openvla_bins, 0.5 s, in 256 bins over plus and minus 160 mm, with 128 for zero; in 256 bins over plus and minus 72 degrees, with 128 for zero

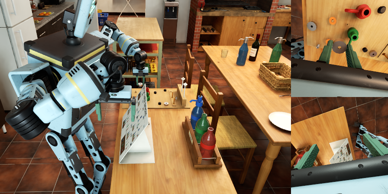R -106 73 856, -2 87 50, -100 -3 2, 110. L -38 -100 1733, -2 87 49, 100 -1 6, 33. Base. Camera 941, 2 -86 -50

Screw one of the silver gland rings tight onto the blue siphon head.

128 128 128 128 128 128 255 191 128 57 128 130 129 0 128 128 128
